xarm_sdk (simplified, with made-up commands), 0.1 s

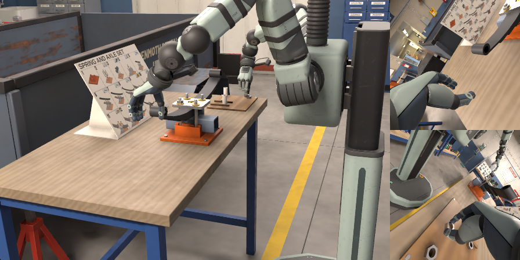R 385 -460 841, 0 4 -100, -1 100 4, 7, tips 13 26 104, 13 53 105, 5 38 53, -8 36 47. L 433 379 998, 0 0 -100, -97 25 0, 40, tips 37 -22 103, 17 -75 105, 6 -75 107, -11 -74 102. Base. Camera -108 1451 1388, 34 -88 -34, -94 -35 -3
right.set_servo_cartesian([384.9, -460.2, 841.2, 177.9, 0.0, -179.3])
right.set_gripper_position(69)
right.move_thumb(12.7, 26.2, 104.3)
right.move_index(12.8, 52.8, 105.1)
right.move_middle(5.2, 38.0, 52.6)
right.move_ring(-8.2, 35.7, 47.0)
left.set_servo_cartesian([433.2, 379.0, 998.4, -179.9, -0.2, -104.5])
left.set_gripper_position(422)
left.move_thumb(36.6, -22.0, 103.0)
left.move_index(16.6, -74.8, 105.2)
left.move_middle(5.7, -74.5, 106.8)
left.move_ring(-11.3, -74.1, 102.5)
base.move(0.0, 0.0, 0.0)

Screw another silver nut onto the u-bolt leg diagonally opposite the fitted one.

right.set_servo_cartesian([363.7, -450.7, 845.2, 177.8, -0.1, -176.8])
right.set_gripper_position(0)
right.move_thumb(13.6, 37.6, 101.1)
right.move_index(14.4, 41.7, 102.0)
right.move_middle(5.2, 38.1, 52.5)
right.move_ring(-8.2, 35.8, 46.8)
left.set_servo_cartesian([432.8, 379.0, 998.6, -179.9, -0.2, -104.5])
left.set_gripper_position(421)
left.move_thumb(36.7, -21.9, 102.9)
left.move_index(16.2, -74.0, 105.1)
left.move_middle(6.0, -73.6, 106.6)
left.move_ring(-11.2, -74.7, 102.5)
base.move(-0.1, 0.2, 0.0)
